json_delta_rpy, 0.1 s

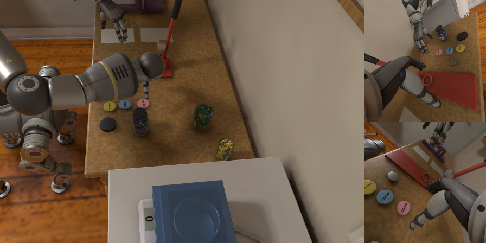R 627 -229 95, 0 0 -100, 5 100 0, 81, tips 13 -11 103, 18 89 104, 4 90 105, -11 90 102, -23 88 86. L 521 -31 162, 0 0 -100, -70 71 0, 81, tips 13 11 103, 20 -88 105, 6 -90 106, -8 -34 57, -18 -32 54. Camera 588 -945 835, 15 59 -79, 99 -13 9

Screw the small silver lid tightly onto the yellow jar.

{"right": {"position": {"x": -0.2, "y": 0.0, "z": 1.0}, "rotation": {"roll": 0.1, "pitch": 0.5, "yaw": -0.5}, "thumb": {"thumb_x": 0.0, "thumb_y": 1.1, "thumb_z": 0.8}, "index": {"index_x": 0.0, "index_y": -3.1, "index_z": 0.2}, "middle": {"middle_x": 0.2, "middle_y": -1.3, "middle_z": 0.2}, "ring": {"ring_x": 0.1, "ring_y": -1.4, "ring_z": 0.2}, "little": {"little_x": 0.0, "little_y": -1.2, "little_z": 0.2}}, "left": {"position": {"x": 0.1, "y": -0.8, "z": -0.5}, "index": {"index_x": 0.0, "index_y": 1.7, "index_z": 0.4}, "middle": {"middle_x": 0.0, "middle_y": 1.6, "middle_z": 0.0}}}
